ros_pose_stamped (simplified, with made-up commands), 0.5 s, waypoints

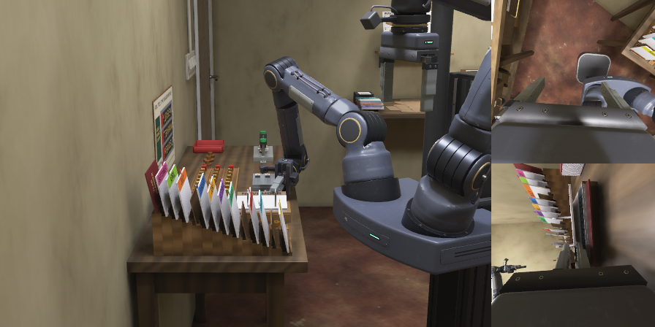R 246 -387 59, 67 72 -20, -9 -20 -98, 13. L 302 326 444, 0 0 -100, 0 -100 0, 110. Base. Camera 981 1258 619, -35 -90 -25, -93 37 -1
right_pose: {position: {x: 0.2456, y: -0.3871, z: 0.0594}, orientation: {x: -0.732, y: 0.259, z: -0.251, w: 0.578}}
right_gripper: {position: 0.0130}
left_pose: {position: {x: 0.3024, y: 0.3257, z: 0.4438}, orientation: {x: -1.000, y: 0.000, z: 0.001, w: 0.000}}
left_gripper: {position: 0.1100}
base: {forward: 0.0000, left: 0.0000, turn_left: 0.000}

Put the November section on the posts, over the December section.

right_pose: {position: {x: 0.2308, y: -0.4322, z: 0.0764}, orientation: {x: -0.744, y: 0.237, z: -0.248, w: 0.573}}
left_pose: {position: {x: 0.3024, y: 0.3254, z: 0.4438}, orientation: {x: -1.000, y: 0.000, z: 0.001, w: 0.000}}
